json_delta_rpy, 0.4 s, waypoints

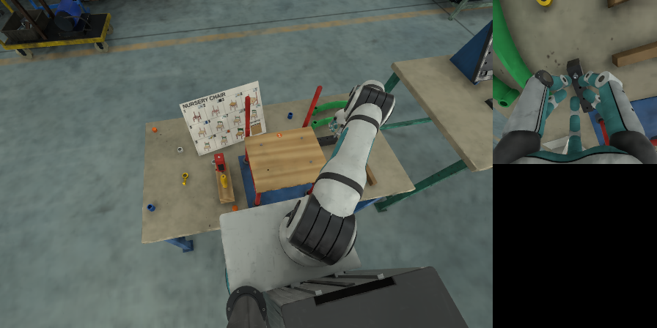R 580 -455 116, 0 0 -100, -30 95 0, 29, tips 0 -23 146, 22 -7 146, 13 18 146, -13 18 146, -22 -7 147. Base. Head -12 62. Camera 6 170 1033, 46 -10 -88, -21 -98 0

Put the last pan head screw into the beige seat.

{"arm": {"position": {"x": -1.7, "y": -2.1, "z": -36.3}, "grip": 0.13, "thumb": {"thumb_x": 0.0, "thumb_y": 2.7, "thumb_z": 0.0}, "index": {"index_x": -3.5, "index_y": 0.5, "index_z": -0.1}, "middle": {"middle_x": -2.1, "middle_y": -3.1, "middle_z": -0.1}, "ring": {"ring_x": 2.0, "ring_y": -2.5, "ring_z": -0.1}, "little": {"little_x": 3.7, "little_y": 1.5, "little_z": -0.1}}, "head": {"pan": 0.1, "tilt": 0.0}}
